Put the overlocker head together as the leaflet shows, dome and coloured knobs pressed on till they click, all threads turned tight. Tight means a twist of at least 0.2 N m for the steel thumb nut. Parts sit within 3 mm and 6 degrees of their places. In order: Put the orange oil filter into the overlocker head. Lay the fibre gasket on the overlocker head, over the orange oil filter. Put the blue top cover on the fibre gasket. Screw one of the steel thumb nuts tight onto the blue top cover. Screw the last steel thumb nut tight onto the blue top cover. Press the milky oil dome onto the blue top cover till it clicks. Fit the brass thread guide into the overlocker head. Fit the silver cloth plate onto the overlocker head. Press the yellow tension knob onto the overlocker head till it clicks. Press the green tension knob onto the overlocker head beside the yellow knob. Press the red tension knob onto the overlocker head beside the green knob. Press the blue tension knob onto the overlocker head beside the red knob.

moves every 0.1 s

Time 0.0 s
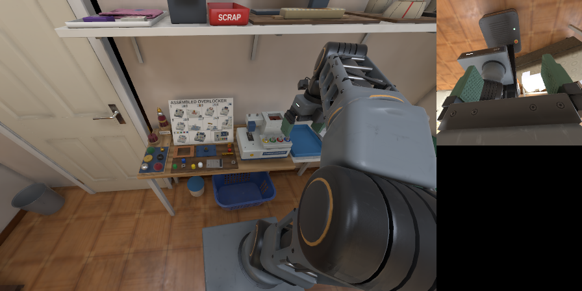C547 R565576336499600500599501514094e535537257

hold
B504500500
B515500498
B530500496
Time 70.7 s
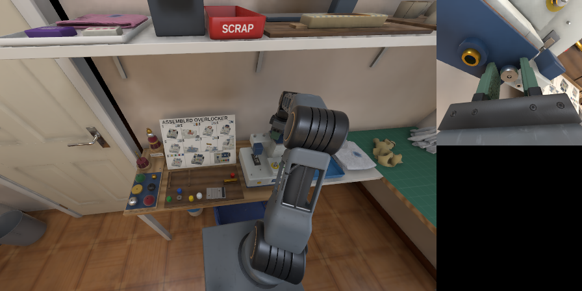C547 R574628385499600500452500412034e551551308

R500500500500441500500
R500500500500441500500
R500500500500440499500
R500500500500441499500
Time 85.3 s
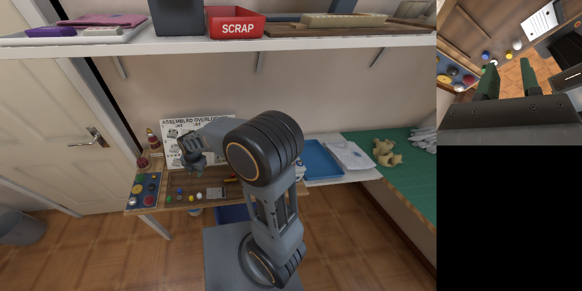C547 R472645339500600500595500467035e518543288

R449531478500470500500
R452537479500472501500
R457541482500475501500
R468541487500481501500
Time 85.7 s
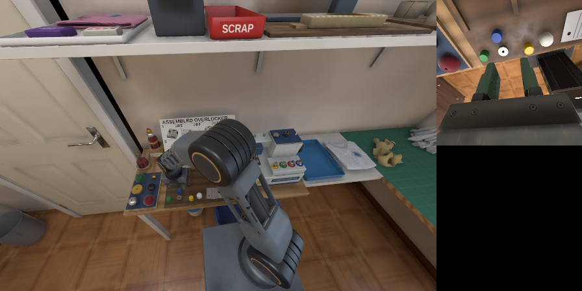C547 R453661330501600500600499506035e503550293

R480538492500486500500
R491531496500492500500
R496523499500496501500
R499512500
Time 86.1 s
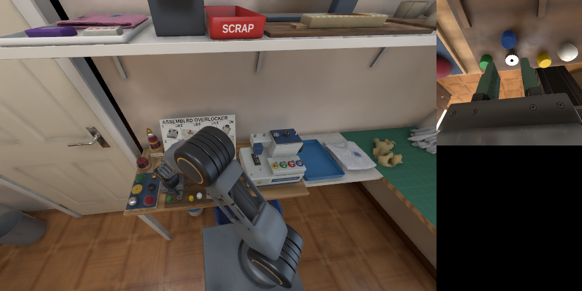C547 R449673329500600500599500517035e494558296

R501504501
hold
hold
R502506496500503500506
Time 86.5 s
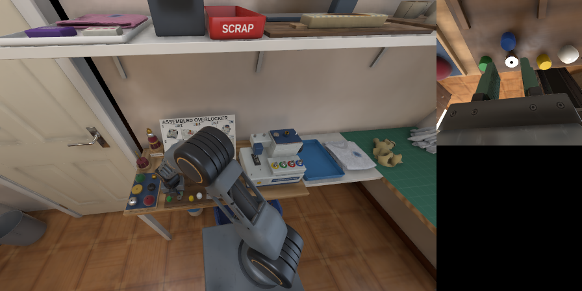C547 R449673329500600500599500516035e494558297

R504512492500506500500
R503519494
R501522498499502500500
R500520500
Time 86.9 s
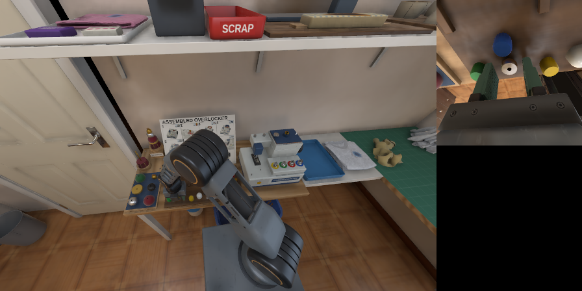C547 R451682327500600499599500511041e491562298

R500513500500501500500
R500506500
R500502500
hold
R500500500500500500460
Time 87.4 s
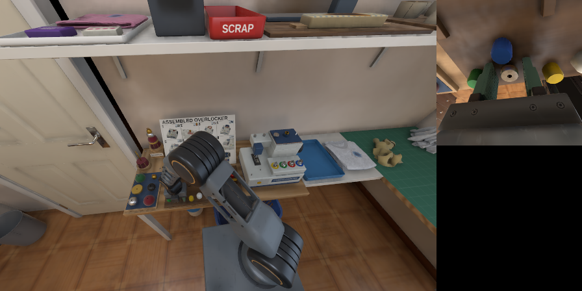C547 R451684327500600500600500510041e489564299

hold
hold
hold
hold
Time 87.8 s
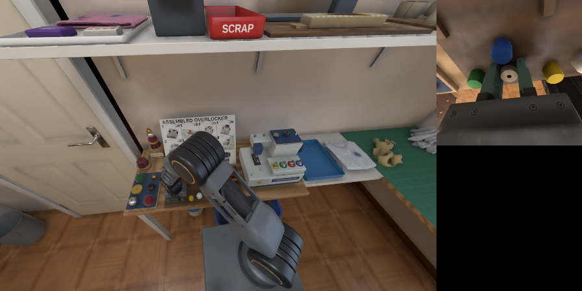C547 R450684327500600500600500510025e489564299

hold
hold
hold
R501489500
R503479500
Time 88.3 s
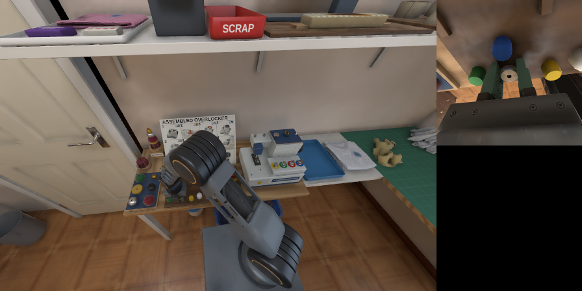C547 R451681327500600500600500510025e490563299

R514472501
R528469503
R541467505
R549468507
